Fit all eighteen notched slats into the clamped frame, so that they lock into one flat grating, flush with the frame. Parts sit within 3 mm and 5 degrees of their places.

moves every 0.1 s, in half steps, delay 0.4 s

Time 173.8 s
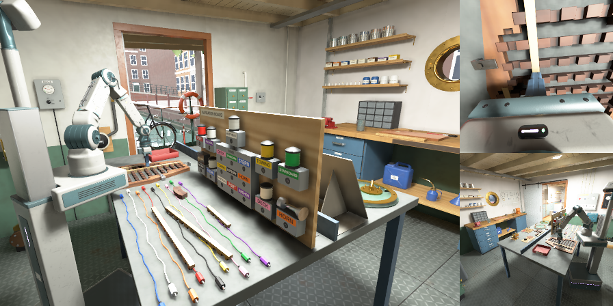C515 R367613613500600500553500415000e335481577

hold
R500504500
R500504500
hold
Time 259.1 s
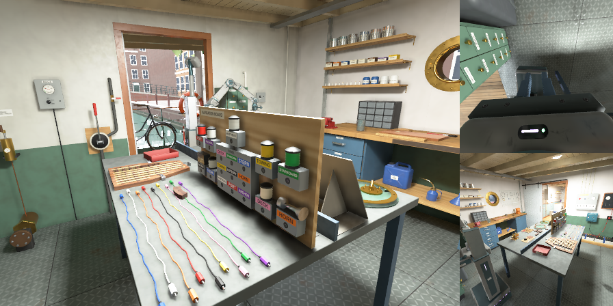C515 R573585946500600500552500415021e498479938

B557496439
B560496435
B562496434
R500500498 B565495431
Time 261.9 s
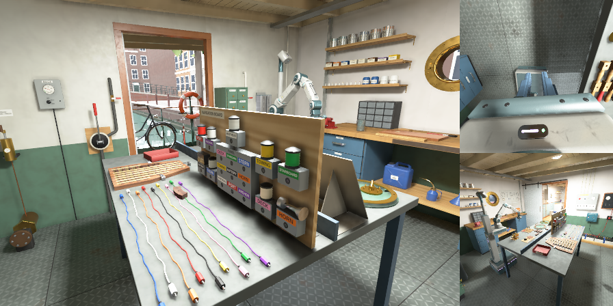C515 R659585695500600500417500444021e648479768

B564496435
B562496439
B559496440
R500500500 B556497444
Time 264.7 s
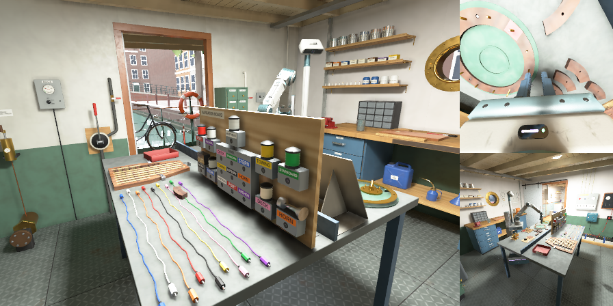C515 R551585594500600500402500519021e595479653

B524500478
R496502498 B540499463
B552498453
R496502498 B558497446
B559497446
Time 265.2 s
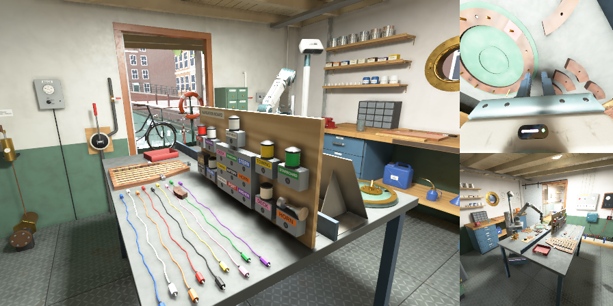C515 R550585594500600500402500520021e594479652

B555498450
B545499459
B531499471
B515500485
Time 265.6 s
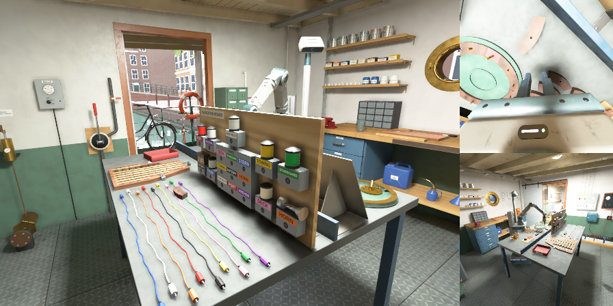C515 R524585585500600500405500533021e576479637

R506496502
hold
hold
hold
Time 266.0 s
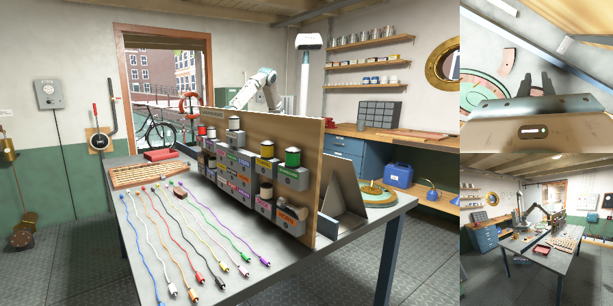C515 R499586578500600501410500544021e557479624

hold
R500500502
hold
hold
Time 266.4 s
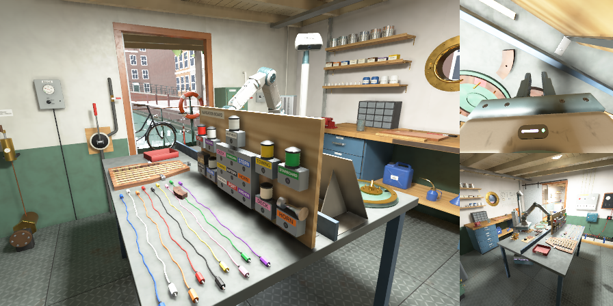C515 R499585578500600500410500544021e557478624

hold
hold
R507502478500490500500
R515504454500478500500
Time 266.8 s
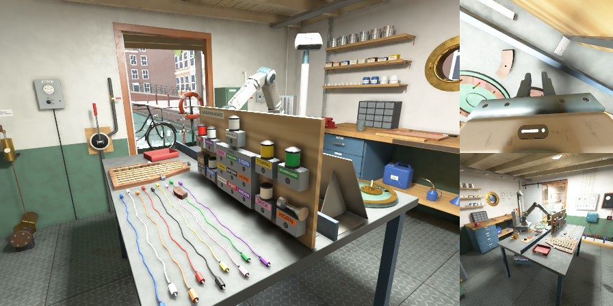C515 R499585578500600500410500544021e556478624

R524512425500464500500
R528518409500454500500
R530526401500444500500
R530530403498440502500
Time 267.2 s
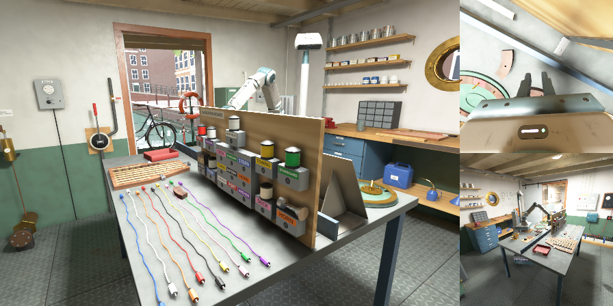C515 R499585577500600500410500543021e556479623

R528532407498440510500
R528530409496442516500
R528528407494446520500
R524524407493448522500
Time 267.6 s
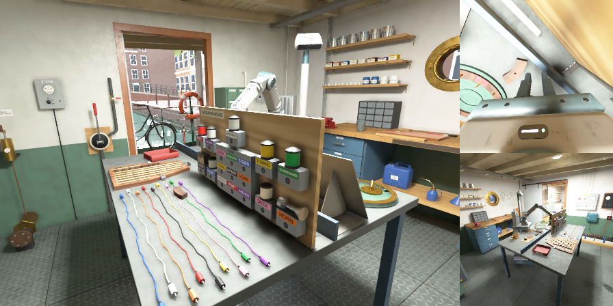C515 R504589560500600501401500513021e556487616

R522518413494454520500
R520512420494462514500
R513512446494476506500
R505514470496488502500
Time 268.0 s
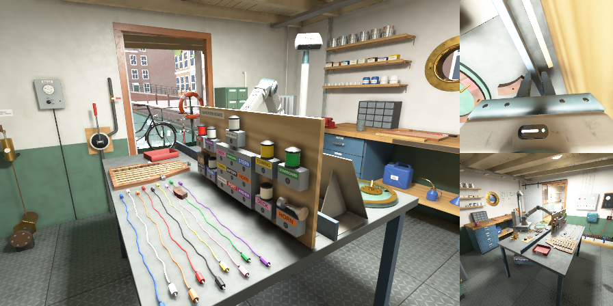C515 R511595540491600497405490472021e558496608

R498514490
R498510496500498500500
R498506500
R500504500
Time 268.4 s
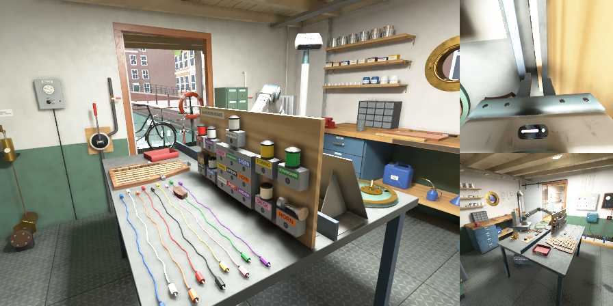C515 R515598525482598490417480449021e561504603

hold
hold
hold
R496510486496502508479
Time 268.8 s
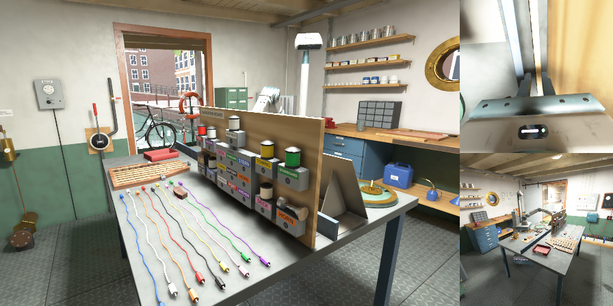C515 R515600523483598489418479446021e560507602

R493522472492504514500
R493538468490504516500
R493542476490504514500
R494540488494502510500
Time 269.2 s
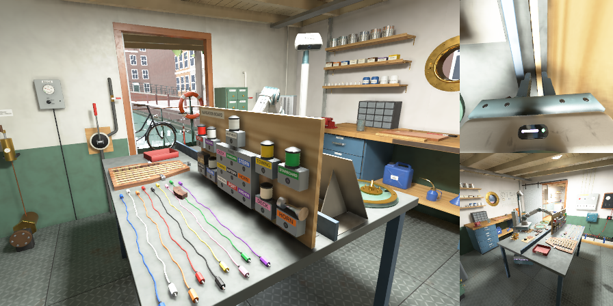C515 R515601523482598488418479446021e560507602

R498532496
R500522500
R500514502
R500512502
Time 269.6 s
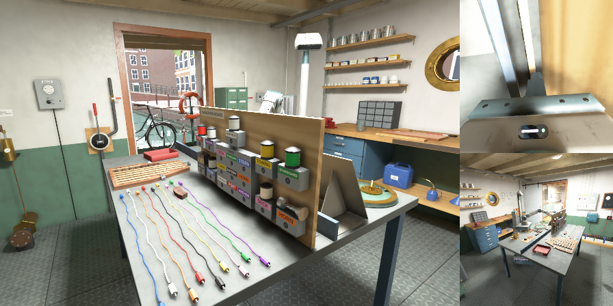C515 R513608517472594482420467451000e564512598

R500512500
R500512500
R500510500
R500508500
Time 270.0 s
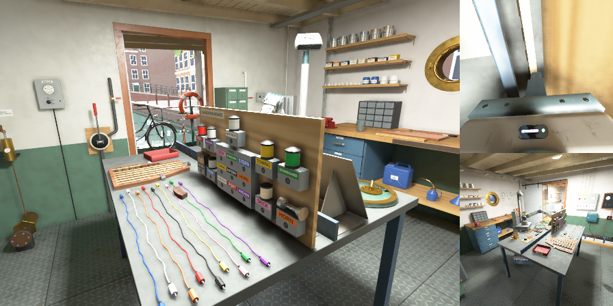C515 R513613517471594482420466451000e564515597

R498508500
hold
R496508498
hold
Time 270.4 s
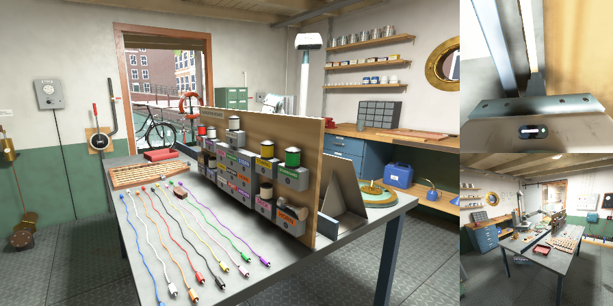C515 R513614517471594482420466451000e564517597

R496510498
hold
hold
R498502500
R498496500
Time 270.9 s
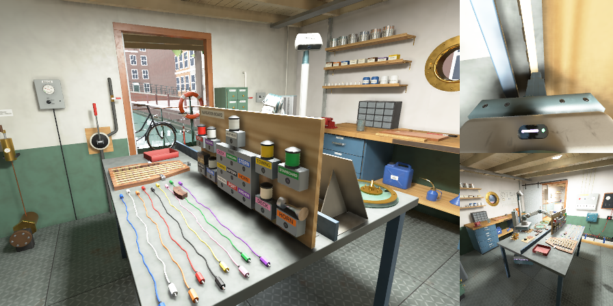C515 R513614517471594482420466451000e564517597

R500492500502500498500e506498500
R502492502502500498521
hold
hold
hold
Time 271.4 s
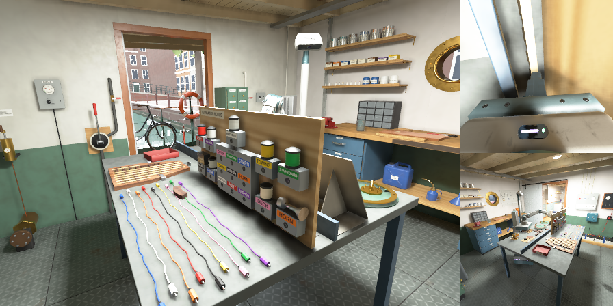C515 R513614516471594482420466451000e564517597

hold
R500504500
R500510500
R498514500
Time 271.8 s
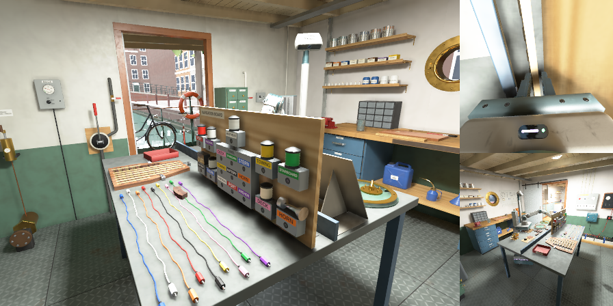C515 R513613517472595483420467450021e564517596

R496514498
R496512498
R498510498
R498508500
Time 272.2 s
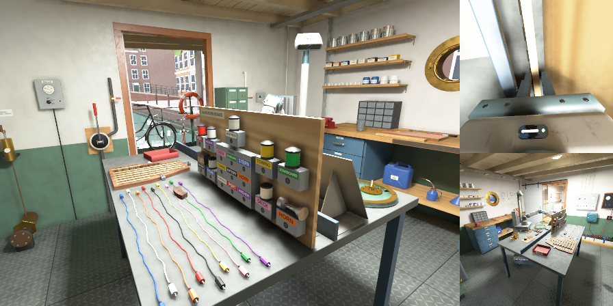C515 R513614517472595483420467450021e564518596

hold
R498502500
hold
hold
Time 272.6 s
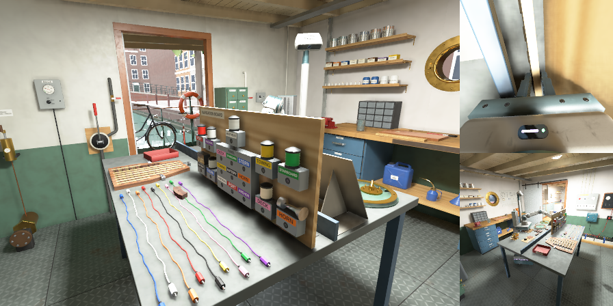C515 R513616516472595483420467450021e564520596

R500500500500500498479
hold
hold
hold
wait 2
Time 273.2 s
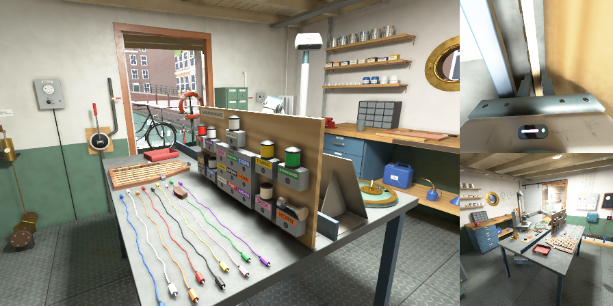C515 R513617516472594483420467450020e564520596

R500478500
R500448502
R510412510
R523392523500502498500
R537384543504510496500
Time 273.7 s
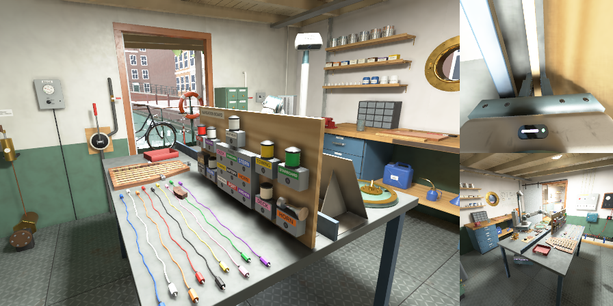C515 R513617516472594483420467450015e564520596

R543388561508520488500
R538400573513530474500
R528412581515536462500
R524428595513542460500
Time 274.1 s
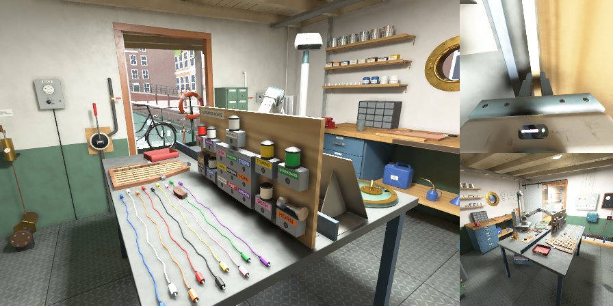C515 R515599519473595483419468451015e566508600

R527438609509548468500
R531452623504550480500e522418571
R527464631504550492500e536418579
R519478637502552498500e536424583
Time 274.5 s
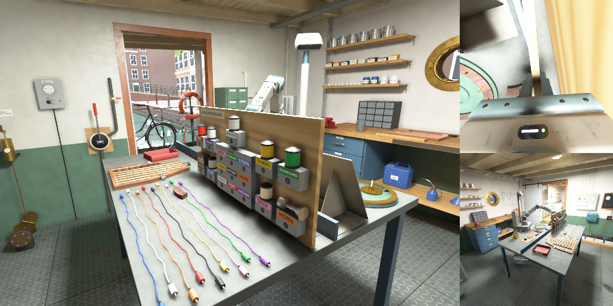C515 R522579535489599495406488468015e567491609

R507486638502554500500
R495494640502554500500
R483498638502554500500
R467500633502554500500
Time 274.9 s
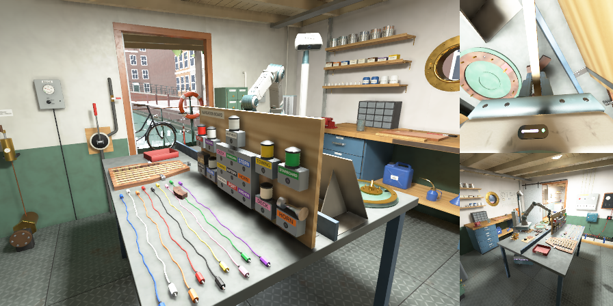C515 R527570560500600499400500502015e570474624

R453500631502554500500
R439500623500554500500
R429500616500554500500
R415500608502552500500
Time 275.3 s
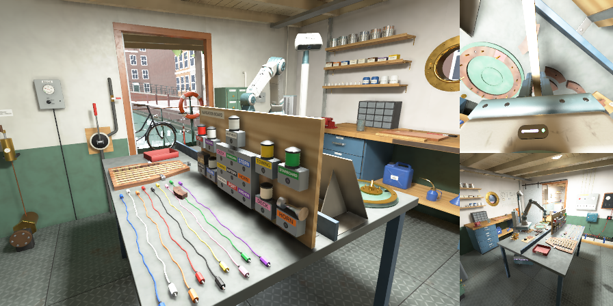C515 R525569588500600499408500540015e574462641

R408500600502552500500
R398500589500550500500e458514487
R394500583500548500500
R388500577500546500500
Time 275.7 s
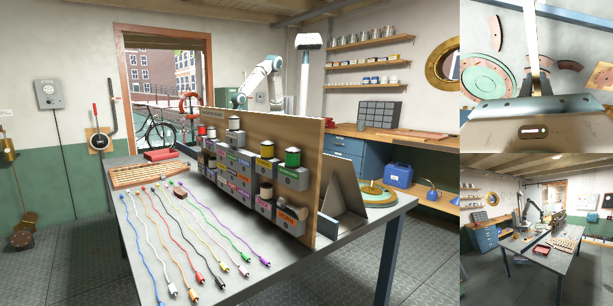C515 R512569613500600499430500571015e571457651

R384500571502542502500
R392500561500536502500
R409502546500530500500
R441514529500520500500
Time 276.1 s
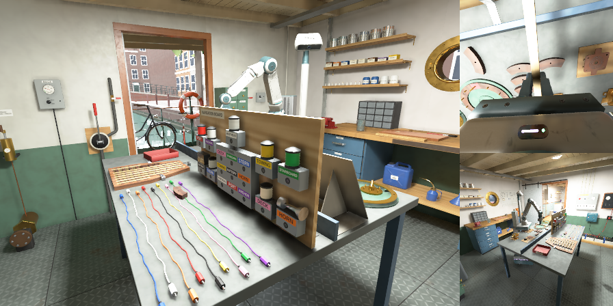C515 R493569629500600500455501590015e562460650

R472526513500510502500
R494520502
R500506500
hold
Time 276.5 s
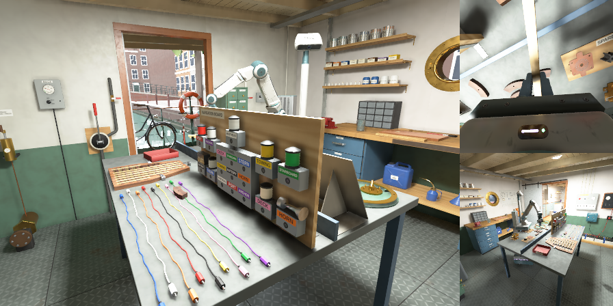C515 R472569642500600500481500598015e548467646

R500500500
B499500501
B493500506
B481500516
B467499529
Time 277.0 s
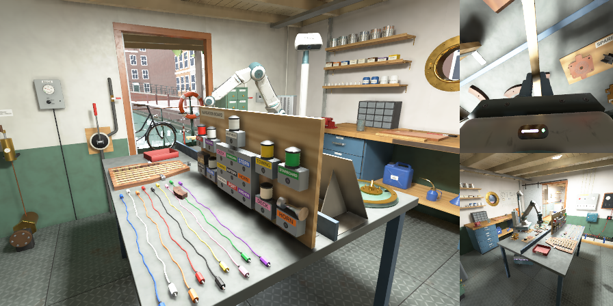C515 R468573644500600500485500599015e544470645

R504496502500500500500 B455498542
B445497550
R502500498 B438497554
B434496556
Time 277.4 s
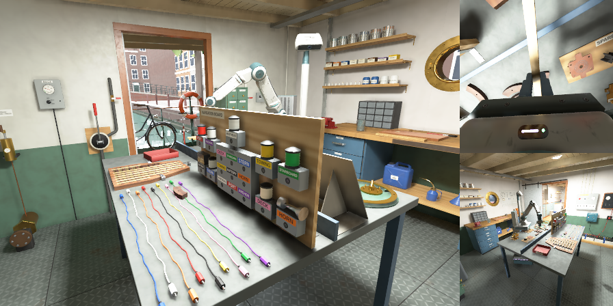C515 R471573645500600500483500599015e546470647

B434496557
B437496554
B443497547
R498500500 B452497538
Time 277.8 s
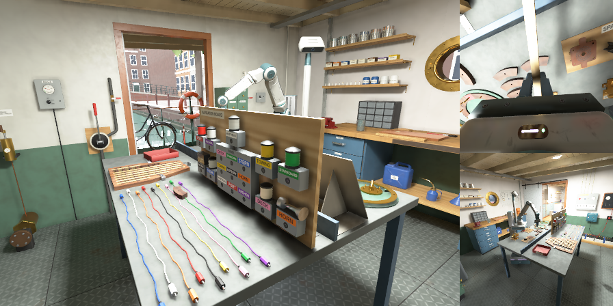C515 R491573649500600500470500595015e564470659

B464498528
B478499517
R496502498 B491499505
B497499502
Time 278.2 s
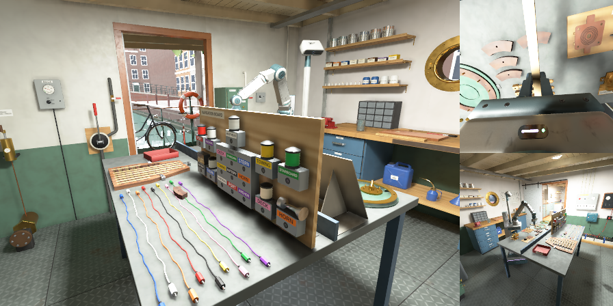C515 R512573656500600500456500590015e583470678

B496499505
B491499511
B487499517
B483499520
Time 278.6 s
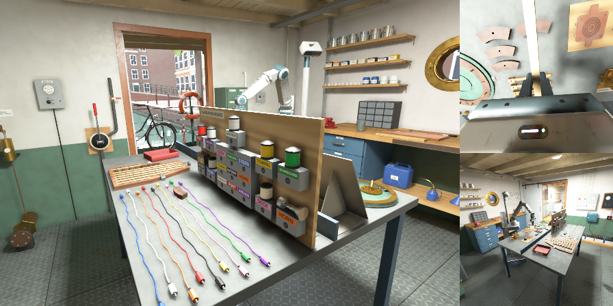C515 R518573660500600500452500588015e590470687

B479498523
B475498526
R502498502 B472498530
B468498531
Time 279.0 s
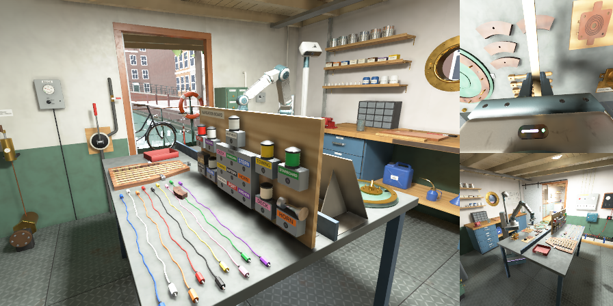C515 R521573660500600500450500586015e592470689

B465498536
B462498541
B459498545
B455497549
